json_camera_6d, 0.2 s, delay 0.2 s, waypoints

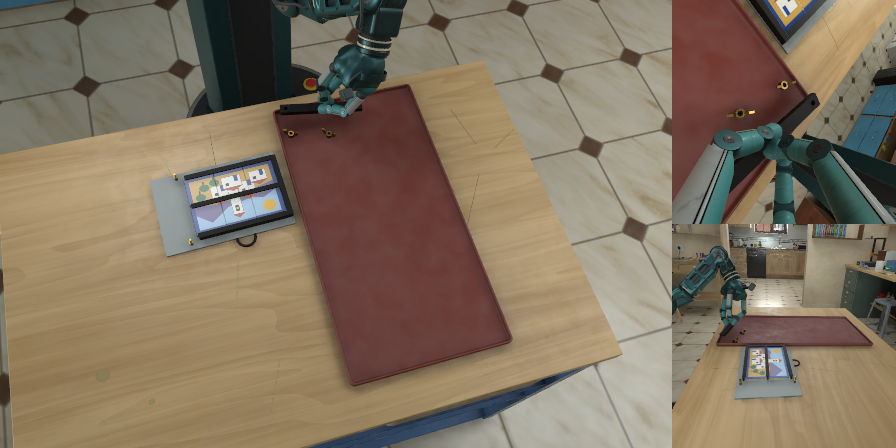R -28 -235 1181, -61 38 69, -47 -88 7, 12, tips 0 -12 152, -13 -7 138, -15 9 153. Base. Camera 1028, 5 -43 -90
{"arm": {"position": [-0.028, -0.235, 1.181], "rotation": [-0.632, 0.283, -0.721, -0.472, -0.879, 0.069], "gripper": 0.012, "thumb": [0.000, -0.012, 0.152], "index": [-0.013, -0.007, 0.138], "middle": [-0.015, 0.009, 0.153]}, "base": [0.000, 0.000, 0.000]}

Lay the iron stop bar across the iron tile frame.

{"arm": {"position": [-0.026, -0.254, 1.141], "rotation": [-0.623, 0.295, -0.724, -0.484, -0.873, 0.059], "gripper": 0.000, "thumb": [0.000, 0.008, 0.140], "index": [-0.013, -0.007, 0.138], "middle": [0.010, -0.005, 0.136]}, "base": [0.000, 0.000, 0.000]}
